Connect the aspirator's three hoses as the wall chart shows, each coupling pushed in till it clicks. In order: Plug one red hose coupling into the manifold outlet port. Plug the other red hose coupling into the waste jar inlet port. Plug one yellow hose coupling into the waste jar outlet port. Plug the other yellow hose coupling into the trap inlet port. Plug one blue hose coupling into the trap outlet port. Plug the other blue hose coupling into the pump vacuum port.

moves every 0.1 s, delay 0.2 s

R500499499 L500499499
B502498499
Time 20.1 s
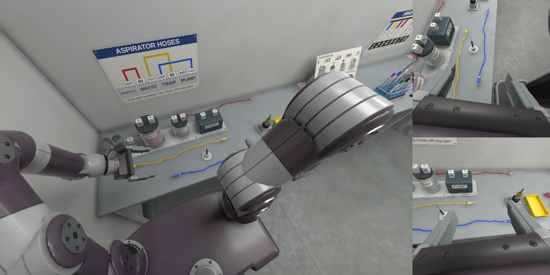C556 R555635342484555582592478533094e542538283 L449640315566566537532520407094e425541268

B508492498
R500500501 L500500501 B516484496
B523476493
B530470491
B537463489
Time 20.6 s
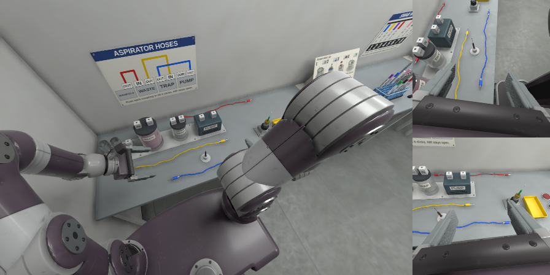C556 R555634342484555582592477533094e542538284 L449640316566565537532520407094e425541268

B542458487
B545454486
B547452486
B548450486
B548451486
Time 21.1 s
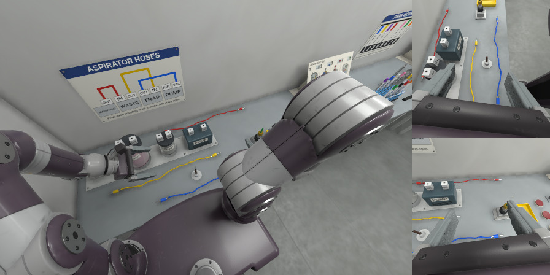C556 R555635342484555582592478533094e541538280 L449640315566565537532520407094e424541264

B547453486
B544456486
B539460488
B533466490
B527472492
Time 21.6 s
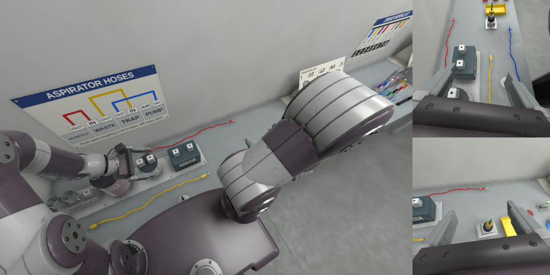C556 R555635341484555582592478533094e541538279 L448641314566566536532519407094e424541263

B520480494
B512488497
hold
hold
hold
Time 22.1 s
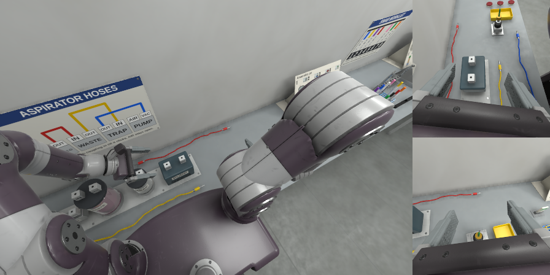C556 R554635341484555582592478533094e541538281 L448640314566566536532519407094e424541265

hold
hold
R502502505499498499460 L498502504499500501463
R503503507498497498460 L495504505498500503500
R505505511496494496473 L491508507497499505500
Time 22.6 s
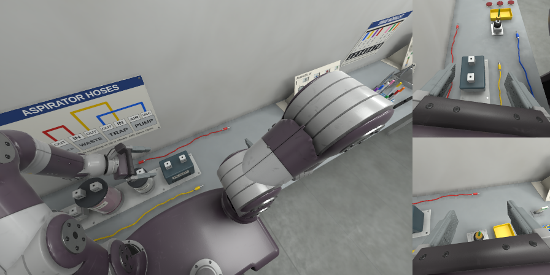C556 R555635342484555582592478533091e542538283 L448640315566566537532520407094e425541268

R507508515494491494500 L487511509496499507500
R509511521493488492500 L483514514495498509500
R509512525492487491500 L481515517494498510500
R507512529491487490500 L480516518493498511500
R504511530492486490500 L481516518494498511500
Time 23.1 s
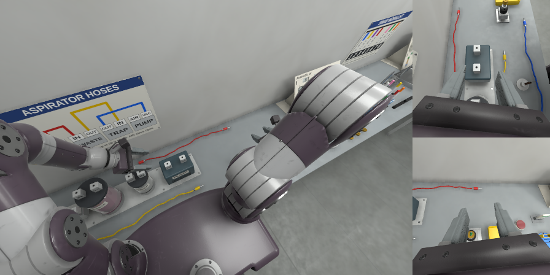C556 R558639350478565573583473549049e547539289 L442646321557575533532516407057e425543271

R500510530493486490500 L481515518494497511500
R497510530493486489500 L482514518494497511500
R494510530494486488500 L484513518494497511500
R491510529494487488500 L486513518495497511500
R488511528494487489500 L487513517495497512500
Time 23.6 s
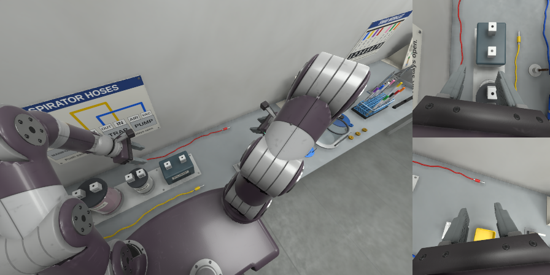C556 R559646366475579556561468572049e551542302 L432654331540588525533512406057e424547279

R486511526495486489500 L489513516495497512500
R484512524495486488500 L491512514494497511500
R483512522496486488500 L493511511494497511500
R482513520496486488500 L494510509494497512500
R482514517495487487500 L495510507495498512500
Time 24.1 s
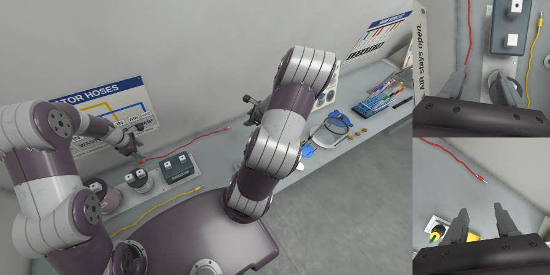C556 R552653381480589541534467588049e548545316 L427661340521596516535508407057e427552287

R482514514495487487500 L495509504495498511500
R483515512496487487500 L495509502494498511500
R484515509496487487500 L494507501495497512500
R486515508496488487500 L494506500496497512500
R489515507496488486500 L494504498496498512500
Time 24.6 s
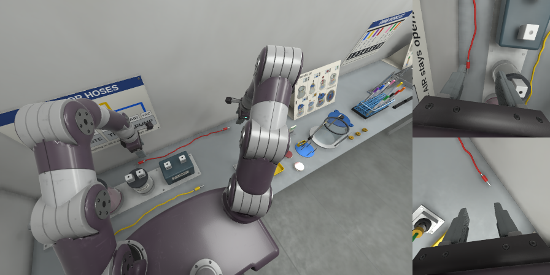C556 R543661389493595529504471596049e541550328 L424667343500600506537506407057e432557293

R491515505497489485500 L493504498496498512500
R493513505497489484500 L492505500497498512500
R494512506498489484500 L491508500496498512500
R493513509498489484500 L491512500496498512500
R491515511498490485500 L492516501496497512500
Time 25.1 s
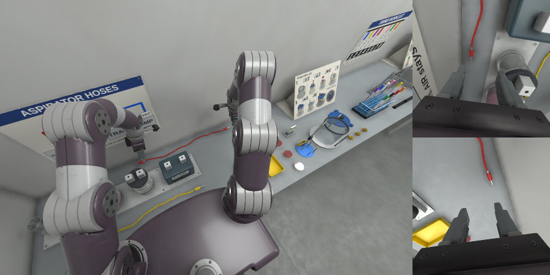C556 R537670394512597523477480595049e531557337 L421670344479598499540508409057e437561298

R489515513498491486500 L493517501496498511500
R487515513498492488500 L494516501496498509500
R488511511498494491500 L495512500497499506500
R491507507499496495500 L497507500498499504500
R496503502499498498500 L498502499
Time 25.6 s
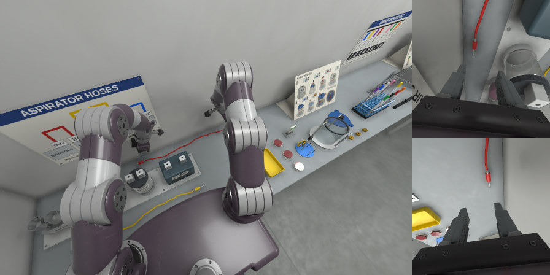C556 R532678400532592523458492590049e521568343 L417678345462592491542508410057e441572304

R499501499500499499500 L499500498
hold
hold
hold
hold
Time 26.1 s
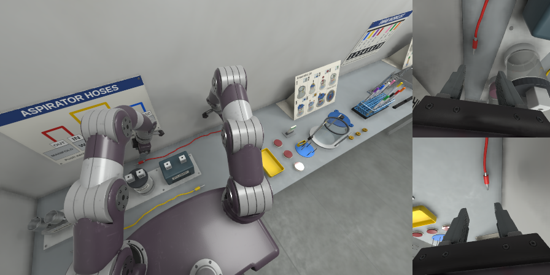C556 R530680402534591523455495589049e518572345 L417679345460591489542508410057e442575306

R500498498 L500499498
R500497497 L499498497
hold
hold
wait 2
R501503501 L497503499
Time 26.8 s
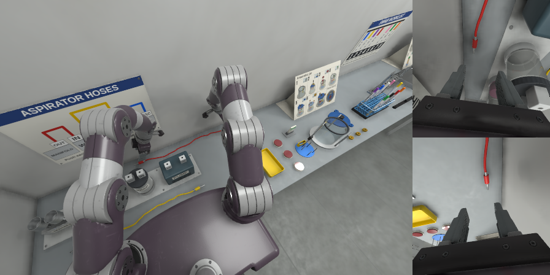C556 R531679401534591523455495589049e518572345 L416679345460591489542508410057e442574306

R502508504 L493507499
R504515508500501500500 L488514498
R505522510 L484520499501500500500
R505527510 L484525500
R503529508 L488528500501499500500
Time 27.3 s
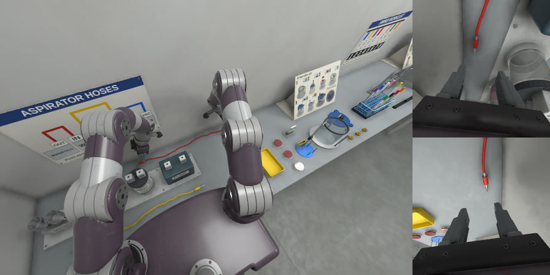C556 R532684404534591522456495590049e519576347 L413684345460591489543508410057e440577307

R501530504 L493529500
R500529501 L496528499
R499522500 L498522499
R499513500 L500514500
R499505499 L500506500
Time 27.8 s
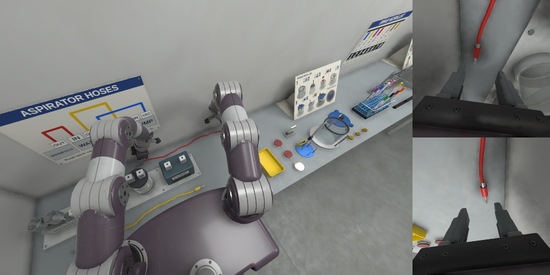C556 R533700407534591522456495590049e520590352 L408698345460591489544509410057e436589310

hold
hold
hold
R500504499 L499504499
R500510499 L499510499
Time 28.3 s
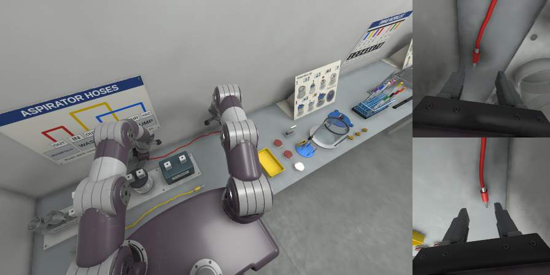C556 R533703408534591522456495590049e519594353 L408701346460591490543509410057e436593311

R500517499 L499517500
R499520499 L499521500
R499519499 L499519500500501500500
R499515500 L499515500
R500510500 L499511500
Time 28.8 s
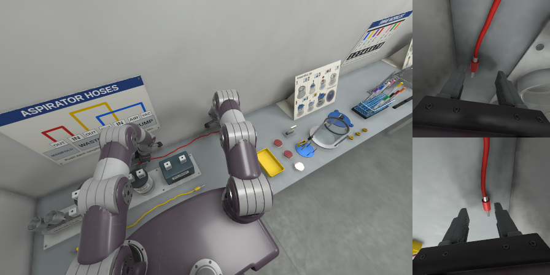C556 R533711408534591522456495590049e519600354 L408709346460591489543509410057e436599312

R500506499 L500507499
L500503499
hold
hold
hold
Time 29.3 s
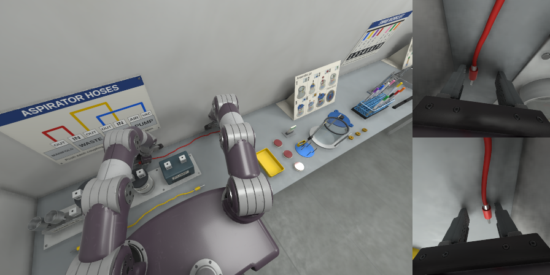C556 R533714409534591522456495589049e519605355 L408713347460591490543509410057e436604313

hold
R500502498501500500460 L500502499501500500460
R500502498501500500460 L500502499501500500460
R499502499500500500460 L499501502501500500460
R499502501500500500484 L499501500500500500483
hold
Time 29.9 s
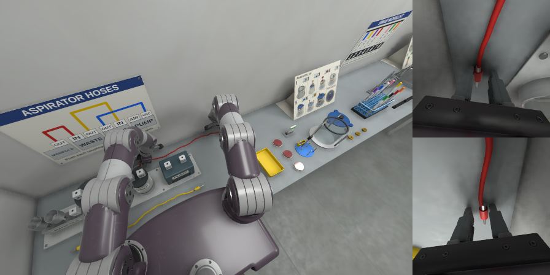C556 R533714409534591523456494589016e519605356 L408713348460591490543509410017e435605314

L499500500501500500500
hold
hold
hold
R500497499 L500497499
R499492499 L500492498
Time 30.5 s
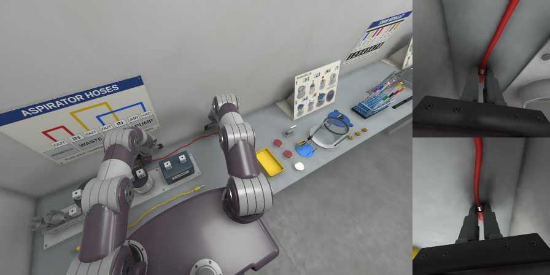C556 R533715408535591522456495589014e519606355 L408713347460591490543509410015e435605313

R498484496500501501500 L499483496501499500500
R496475492 L498474493502497499500
R492468484499501502500 L496466488503495498500
R487464478498502504500 L493460485504492497500
R481463472497503506500 L489456481506489497500
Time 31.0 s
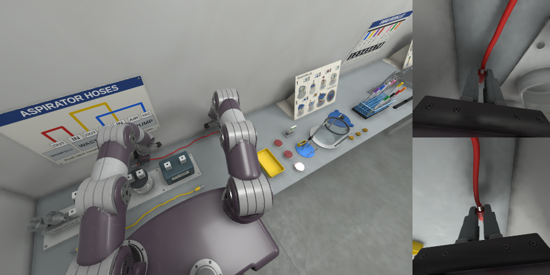C556 R532708406534591523456494590014e519599353 L407705345461592491545511411015e435597311

R477463468496504507500 L487453479508487496500
R476463465496504507500 L486452477509486495500
R475462464496503507500 L486452477509486495500
R475463464496503507500 L486453476508486495500
R474463464496504508500 L486452477509485495500
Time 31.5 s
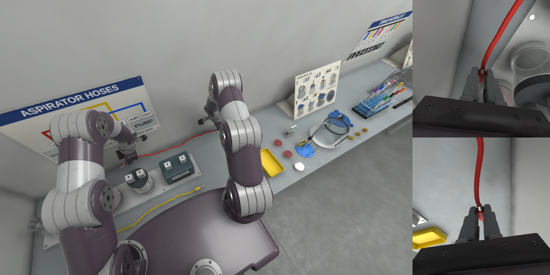C556 R522688392525595517462493592014e516576346 L402682335469595497563518425015e429572302

R474463464496504508500 L486452477509485495500
R473463465496504509500 L485453476509486495500
R470466467496504510500 L483458474509486496500
R465469469497504512500 L481463471510486497500
R459472473499503514500 L479470468511487498500
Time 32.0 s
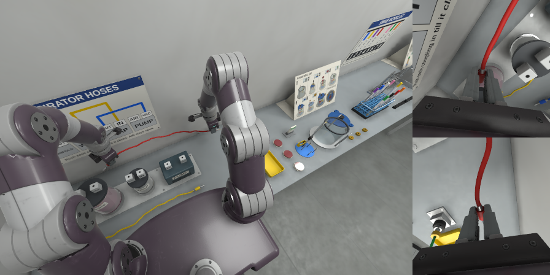C556 R508669374512599511469493595014e513556332 L394658324477597507581523447015e425550282

R454475475500503516500 L477475464512487498500
R451477477500504518500 L475478461513487499500
R450478478500504518500 L475480461513487500500
R454480481500504517500 L477483464511488500500
R461483484501503515500e497492486 L480485470510490500500
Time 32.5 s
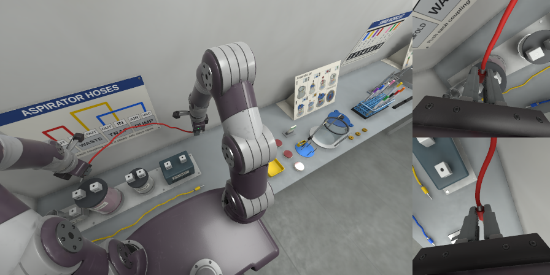C556 R486656362487599511479486597014e512544318 L383644307477595523592529473015e425538261

R472487489501502512500e499493490 L485489478507493500500
R482491493500501508500e499497494 L490493486504495501500e501497491
R491495496e499499497 L496497493502498501500e500498497
Re499500499 Le499499500
L501499499
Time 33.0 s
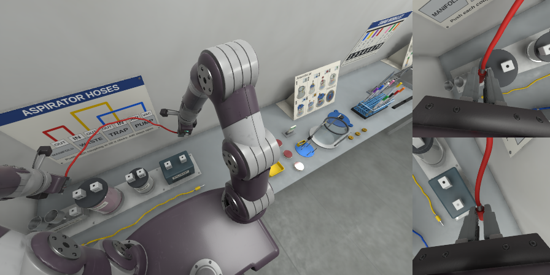C556 R470650356469594513486482597014e511541311 L374639295473591532594532491015e426534250

hold
hold
hold
L502499499
L503499499
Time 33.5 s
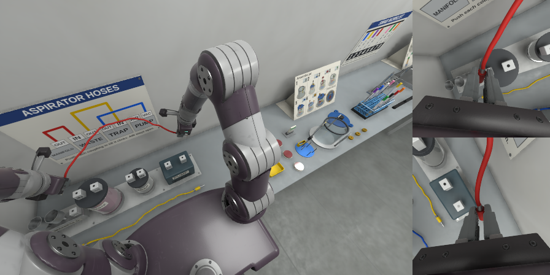C556 R470650355469594513486482597014e511541311 L374639295473591532594532490015e426534249

R502499499 L503499499500500499500
hold
hold
hold
B498501500
B490505500
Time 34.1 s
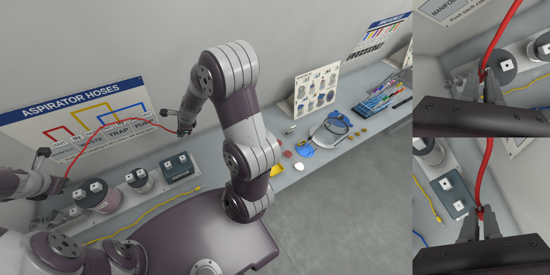C556 R470650355469594513486482597014e511541311 L375639295474591532595531490015e426534249

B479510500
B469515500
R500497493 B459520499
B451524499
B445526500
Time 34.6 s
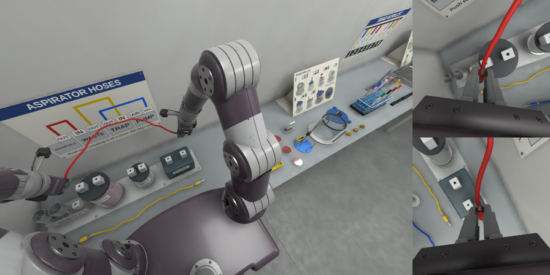C556 R470650354469594512486483597014e511540310 L375639293473591532595531490015e427533249

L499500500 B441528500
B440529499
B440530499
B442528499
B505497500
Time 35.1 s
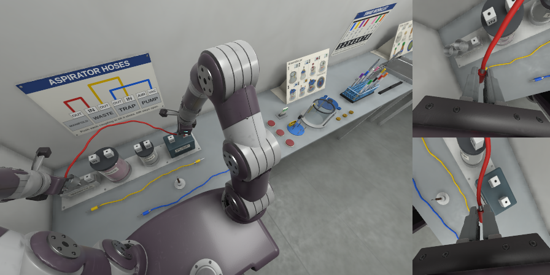C556 R470650355469594513486482597000e511541314 L375639295474591532595531490015e426534252

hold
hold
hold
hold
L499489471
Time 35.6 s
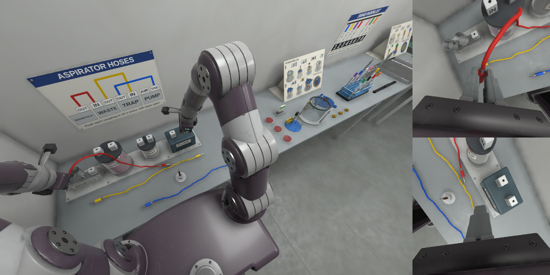C556 R471652359469594511486484598000e511543313 L376641298474591531595531490015e426534251

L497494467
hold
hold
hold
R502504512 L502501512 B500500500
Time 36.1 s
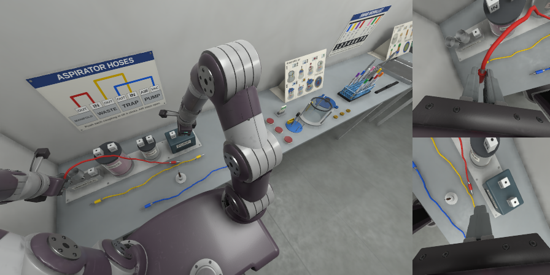C555 R470648357469594514486481597000e511540316 L375638296474590534595531491015e427534254

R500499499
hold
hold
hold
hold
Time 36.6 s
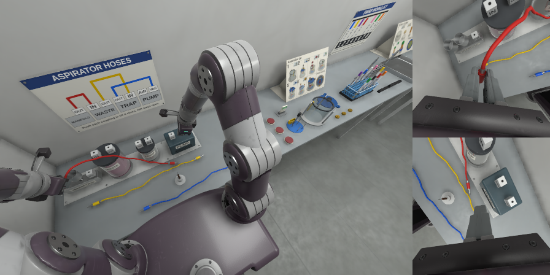C556 R470649355469594513486482597000e511540310 L375639294473591532595531491015e426534249

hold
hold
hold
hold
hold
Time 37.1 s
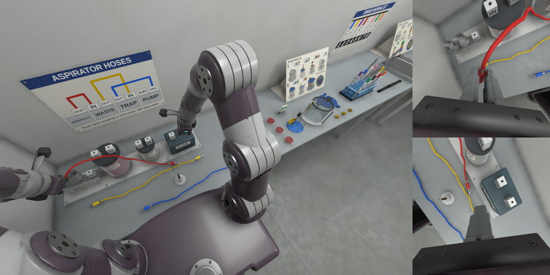C556 R470650355469594513486482597000e511541310 L375639294474591532595531490015e426534248

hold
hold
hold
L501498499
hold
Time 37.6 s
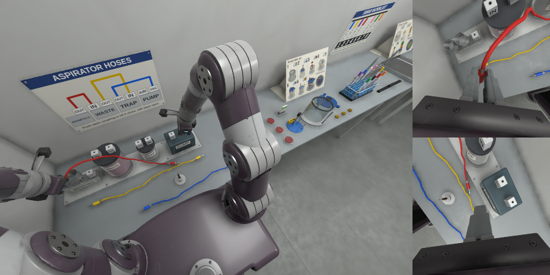C556 R470650355469594513486482597000e511541310 L375639294474591532595531490015e426534249

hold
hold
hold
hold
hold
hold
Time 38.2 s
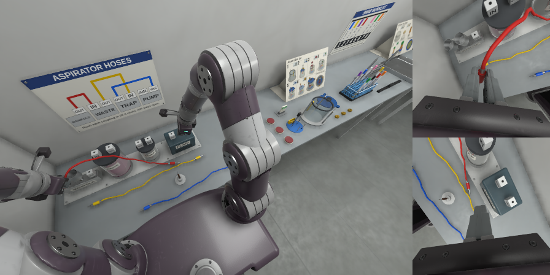C556 R470650355469594513486482597000e511541310 L375639294473591532595531490015e426534249

hold
R498504498500500498532
R495510497499500496500
R491519496498499493500
R487528494497498490500
R484536492497498487500
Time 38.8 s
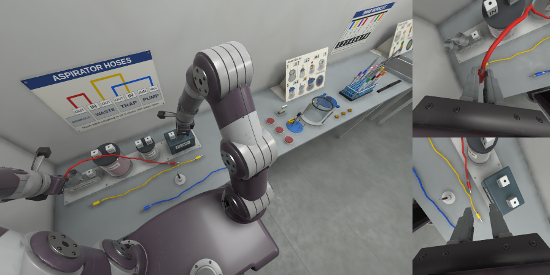C556 R468653354473595512485484598032e508542312 L375639294473591532595531490015e426534249

R483542490498497486500
R483544489500497486500
R485544490503498487500
R486543491505498488500
R487541492506499489500
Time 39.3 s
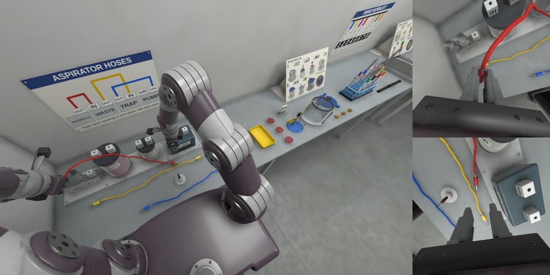C556 R460674350496600507477492597032e491555319 L375639294473591532595531490015e426534249

R490536494505499492500
R492531497504500495500
R494525499
R496519500501500500500
R498513500
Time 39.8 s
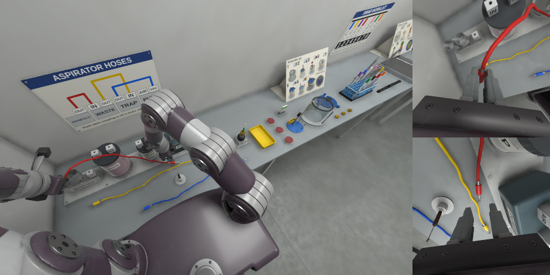C556 R454694347512598515474489596032e474574320 L375639294474591532595531490015e427534249

R500508500
hold
hold
hold
hold
